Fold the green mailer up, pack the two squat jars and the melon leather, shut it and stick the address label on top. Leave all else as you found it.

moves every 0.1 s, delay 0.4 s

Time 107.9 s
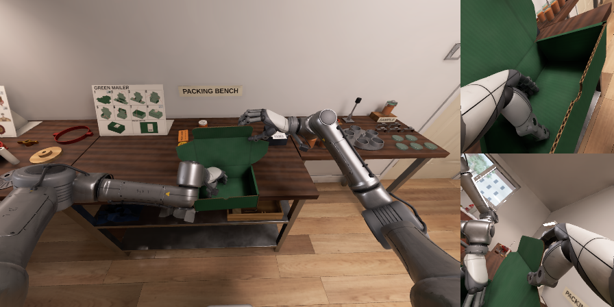C541 R514588377419557517442419495053t513517634i524587635m507586635r489587631e607610302 L486650359500600502452502412085t510499634i525399636m506398636r488397631e389584311

R496512492533501496500 Lr499495499
R496513493533500496500i502501501
R496515495533500496500t500497500i502502500
R496517496533500496500i503503500 Lr500495500
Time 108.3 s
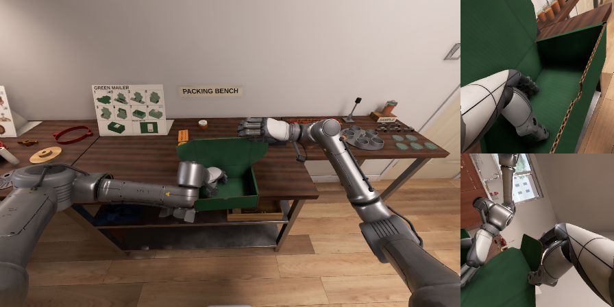C541 R514591374422546543438432460051t513517634i524584635m507586635r489587631e605617296 L486650359500600502452502412085t510500634i525399636m506398636r488398631e388584311

R497517497530501496500
R498512499519500497500t499497500
R498504501505500498500
R499496502489499500500t499497500i501501500 L497512498499500499500r499497499
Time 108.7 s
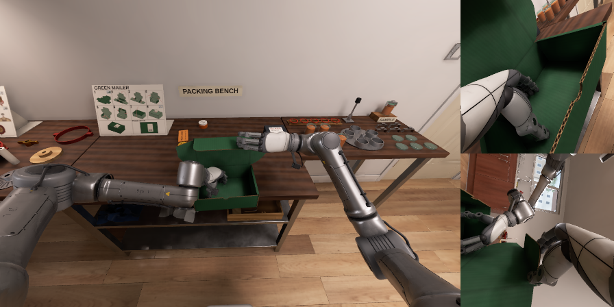C541 R514595372425523562435461435051t513517634i525584636m507586635r489587631e602625290 L485650359500600502452502412085t510499634i525399636m506398635r488397631e389584311

R499490503476499502500
R500487505470499502500i500501500 Lr499497499
R500487505469499503500e511481517 Lr499497499
R500489506469499503500t500499499
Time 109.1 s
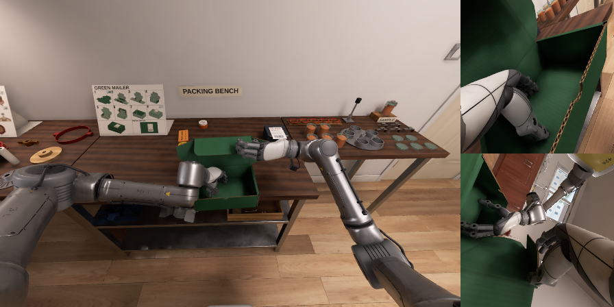C541 R513597372426512566433477429053t513516634i526585636m507586635r489587631e600629286 L486650359500600502452502412085t510499634i525399636m507398636r489396632e389584312

R500490507470499503500t500501500i499500500 Lr499497499
R500490507470499503500i499499500 Lm500500501
R501491506471499503500t500502500 Lm500500501
R506493506474499503500t500505500i499497500m500499500 Lm500501500
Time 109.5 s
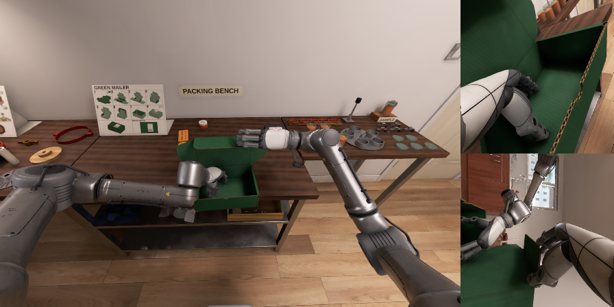C541 R514593373424535555436447444056t513514634i526587636m507586635r489586631e603623291 L486649359500600502452502412085t510499634i525399636m507398636r489397631e389584311

R514494506478499502500t500501500i500499500m499500500 Lt499504499m500501500
R527496505485499501500m500501500 Lm500501500
R540497504492500501500m500501500
R546497503496500501500e518491492 Lm500500501
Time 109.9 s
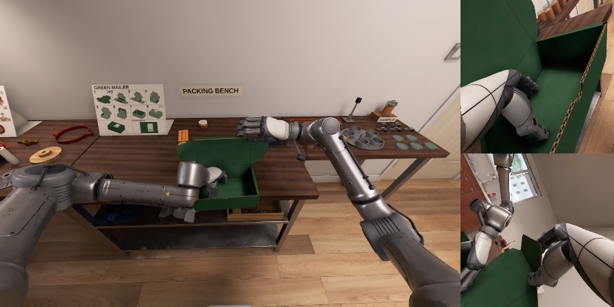C541 R514590375421551534439426471054t513516634i525587636m507586635r489587631e606616297 L486649359501600502452502412085t510499634i525399636m507398636r489398631e389584311

R543498503497500500500e517490493 Lt500503500
R526499502 Lm500501501
R508499501 Lt500502500
hold
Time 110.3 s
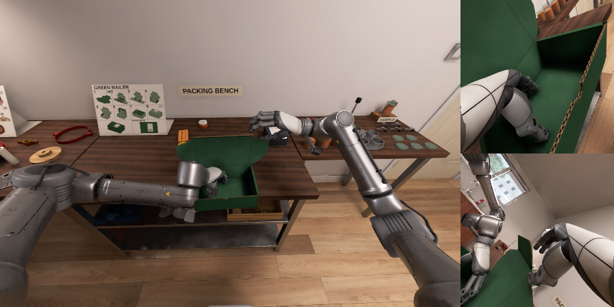C541 R527588376420555523441421486053t513517634i525586636m506586635r489587631e611612297 L486650359500600501452501412086t510500633i525399636m506398635r489398631e389584311

R498500500
hold
hold
R499500500
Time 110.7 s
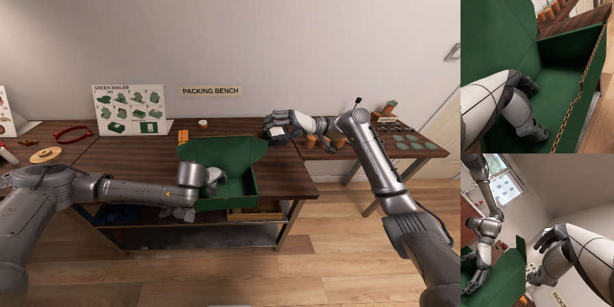C541 R537588377420556522441420487053t513516634i525586636m506586635r489587631e615610295 L486650359500600501452501412085t510500633i525399636m506398635r489398631e388584311

hold
Lt500501500r499496500
R499500500
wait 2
R514508502499500500500 Lt500501501
R527516506498500499500 Lm501502502r499497499
R524523512494500496500
R512528518490501492500 Lr499498499
R504531521488501489500 L496512498
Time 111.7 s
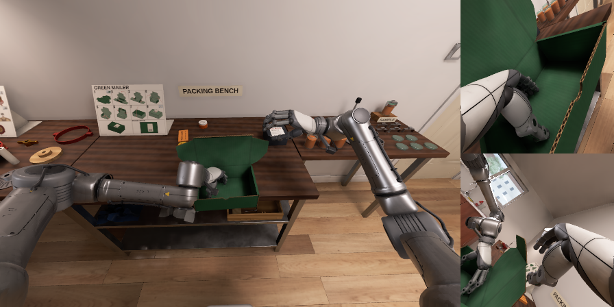C541 R537588377420556522441420487053t513516634i525586636m506586635r489587631e615609295 L486650359500600502452502412085t510500633i525399636m506398635r489397632e389584311

R500532521488501489500
R496529517489501490500e492487518 Lm501501501r499496500
R490524511491501492500e492492513
R481523502i500494500e492502505
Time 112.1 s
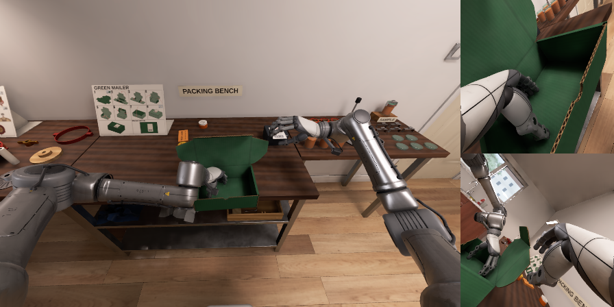C541 R546599383424563516435424496053t513516634i525586636m506586635r489587631e616608296 L485650359500600502452502412085t510500634i525399636m506398636r489398631e388584311

R474518494i500493500
R489506484i500498500 Lt500501499
R504501477
R509500474 Lt500502499r498496499
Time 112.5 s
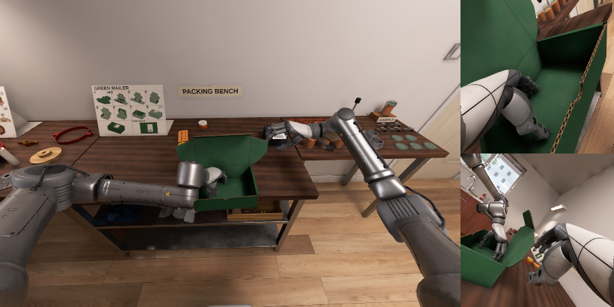C541 R544611388432573506427432507055t513516634i525589636m506586635r489587631e613603303 L485650359500600502452502412085t510500634i525399636m506398636r489398632e388584311

R504500473
R497500472 Lm501502500
R492499473
R486500475i501501500
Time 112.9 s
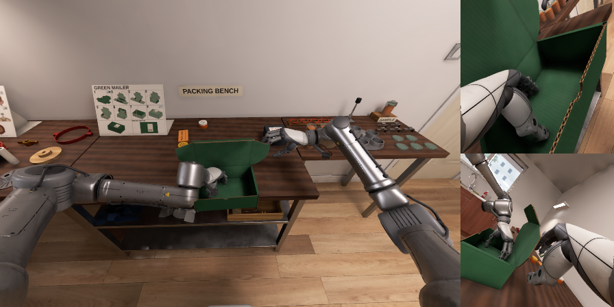C541 R542614381433574507426433507053t513516634i525585636m506586635r489587631e614607298 L486650359500600502452502412085t510499633i525399636m507398636r489397632e388584311

R480500479i501502500e504505491
R476500484 Lt500502501
R474500488i502503500 Lm500502501
R471501492 Lt500501501r498497498
